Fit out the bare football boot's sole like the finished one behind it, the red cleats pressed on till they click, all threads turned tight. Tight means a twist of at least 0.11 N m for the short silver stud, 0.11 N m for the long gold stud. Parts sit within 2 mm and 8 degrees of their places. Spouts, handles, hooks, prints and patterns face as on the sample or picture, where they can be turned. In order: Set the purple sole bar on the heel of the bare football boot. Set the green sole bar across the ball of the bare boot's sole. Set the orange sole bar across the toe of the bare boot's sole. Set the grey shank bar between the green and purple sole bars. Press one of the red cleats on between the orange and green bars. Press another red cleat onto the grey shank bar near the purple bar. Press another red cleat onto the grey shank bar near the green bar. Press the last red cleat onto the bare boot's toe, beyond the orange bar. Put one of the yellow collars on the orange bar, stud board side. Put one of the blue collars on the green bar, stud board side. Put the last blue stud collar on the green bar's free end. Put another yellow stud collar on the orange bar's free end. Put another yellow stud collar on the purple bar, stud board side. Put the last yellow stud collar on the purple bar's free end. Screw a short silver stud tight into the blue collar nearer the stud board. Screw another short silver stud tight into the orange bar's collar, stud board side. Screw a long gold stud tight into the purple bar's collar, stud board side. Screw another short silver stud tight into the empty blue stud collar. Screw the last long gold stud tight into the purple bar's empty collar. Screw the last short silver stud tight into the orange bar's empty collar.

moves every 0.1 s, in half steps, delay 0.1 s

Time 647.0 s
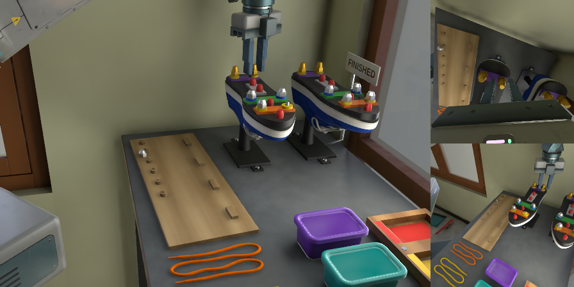C527 R522572487501600500569500572027e473499415

R501500499499388499500
R500500500499388499500
R500500500497388500500
R500500500497398500500
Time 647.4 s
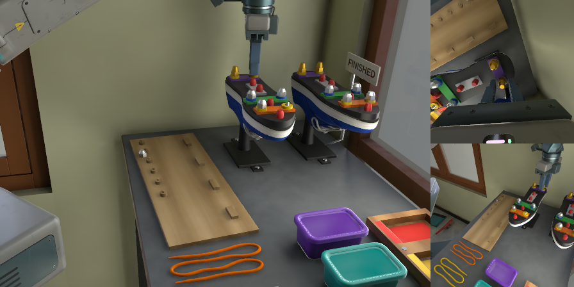C527 R522572487500600501493499600027e476500412

R500500500500436500500
R500500500500476500500
hold
R500500500500500500473
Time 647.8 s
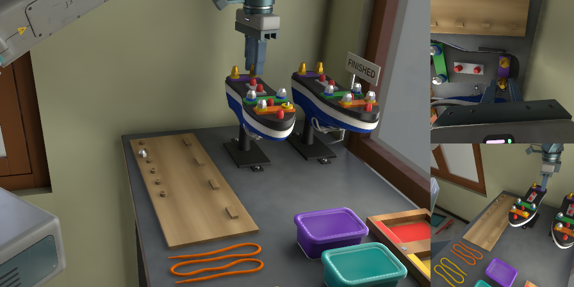C527 R522572487500600500455500589027e478501411

hold
hold
hold
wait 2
R500498500500534500500
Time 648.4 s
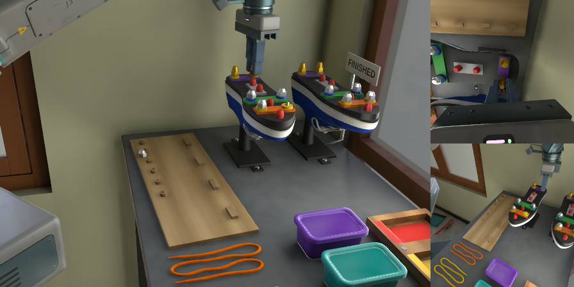C527 R522573487500600500455500589015e478501411

R500498500503570500500
R500498500503592500500e496494501
R500498500500604500500
R500498500501612501500
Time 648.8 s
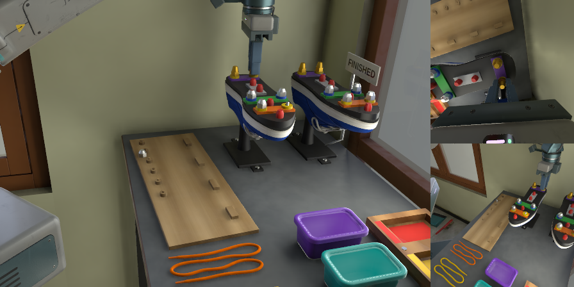C527 R522573487500600501496499600015e477500412

R500498500503612500500
R500498500501612499500
R500498500501612499500
R500498500503612500500
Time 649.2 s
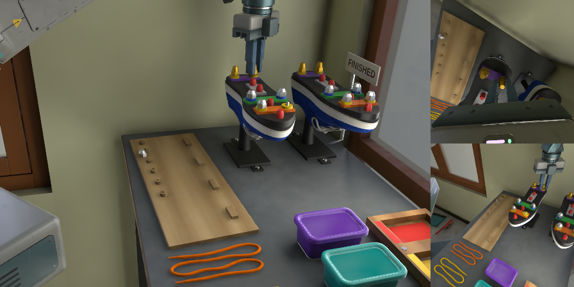C527 R522573487500600500571500570015e474499414

R500498500503612500500
R500498500501612501500
R501498501501612501500
R501498501500612500500
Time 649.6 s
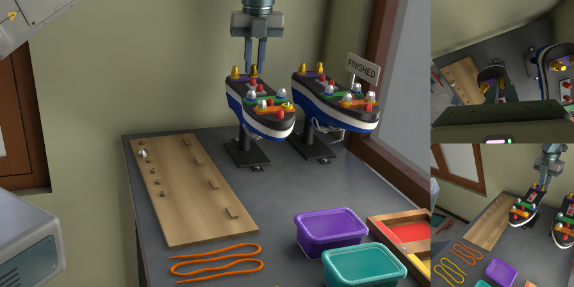C527 R522573487500600500600500494015e471498416

R501498501501612499500
R501498501503612500500
R501498501503612500500
R501498501503612500500
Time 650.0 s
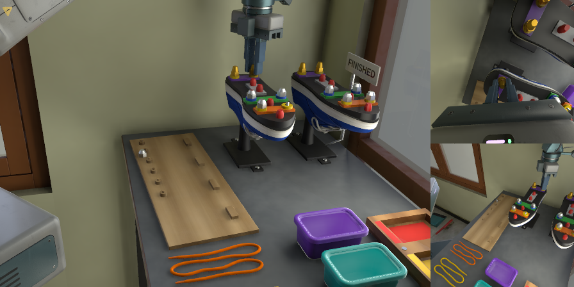C527 R522573487500600500563500422015e468498419

R503498500501612499500
R503498500501612499500
R503498500503612500500
R501498499503612500500
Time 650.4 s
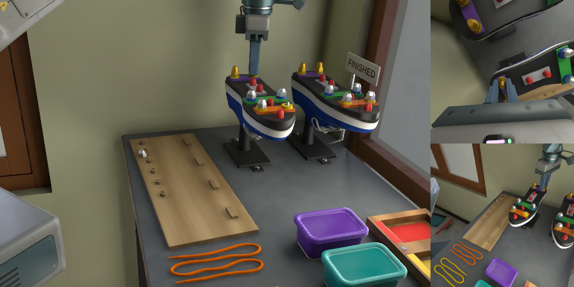C527 R522573487500600500485500401015e465498422

R500498500501612499500
R500498500501612499500
R500498500503612500500
R500498500503606500500
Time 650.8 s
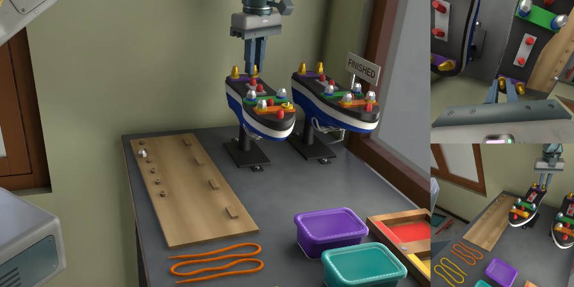C527 R522573487500600500417500445015e462498424

R500498500500590500500
R501498499500554500500
R500498500500520500500
hold
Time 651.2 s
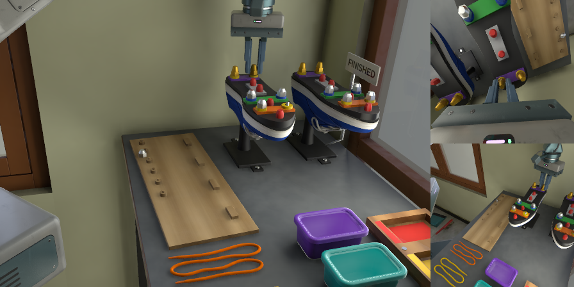C527 R522573487500600500400500504015e460499426

hold
R501498499500472500512
R501498499500444500500
R500500500499416499500
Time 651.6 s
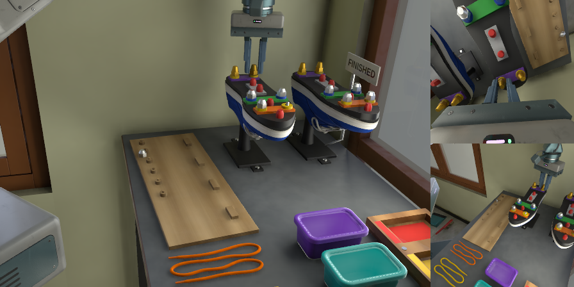C527 R522573487500600500400500498027e460499426

R499500501499398499500
R499500499500390500500
R500500497499388501500e519496483
R500502500497388500500
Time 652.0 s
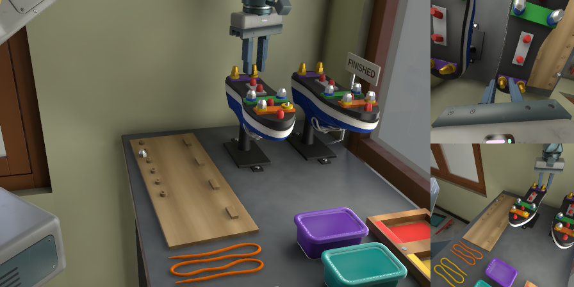C527 R522573487500600501425500434027e462498424

R500502500499388499500
R500500500499388499500
R500498500500388500500
R500500500499388501500
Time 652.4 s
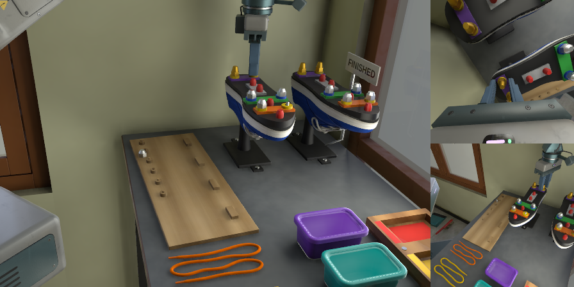C527 R522573487500600500499500400027e466497421

R500502500497388500500
R500500500499388499500
R499500499499388499500
R500500497499388499500
